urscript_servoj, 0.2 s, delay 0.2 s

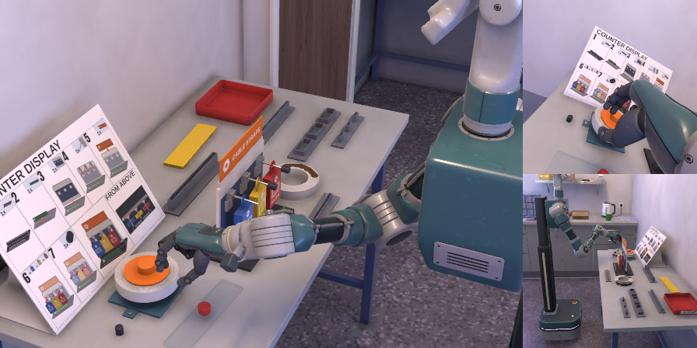R joints 29 10 -58 107 -24 -76 70, 550 97 917, 47 16 -87, 88 -12 46, 30, tips 15 25 125, 24 69 126, 6 69 126, -10 40 66, -21 39 60. Torso joints 722. Base. Camera -71 1083 1893, 34 -76 -55, -91 -41 0
servoj([0.4984, 0.1759, -1.0053, 1.8716, -0.4241, -1.3322, 1.2242])
rq_move(176)
set_thumb([0.015, 0.025, 0.125])
set_index([0.024, 0.069, 0.126])
set_middle([0.006, 0.069, 0.126])
set_ring([-0.010, 0.040, 0.066])
set_little([-0.021, 0.039, 0.060])
set_torso([0.722])
set_base([0.000, 0.000, 0.0000])

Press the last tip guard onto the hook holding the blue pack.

servoj([0.6727, 0.0624, -1.0310, 1.6312, -0.1769, -1.2990, 0.9667])
rq_move(177)
set_thumb([0.015, 0.024, 0.125])
set_ring([-0.010, 0.040, 0.065])
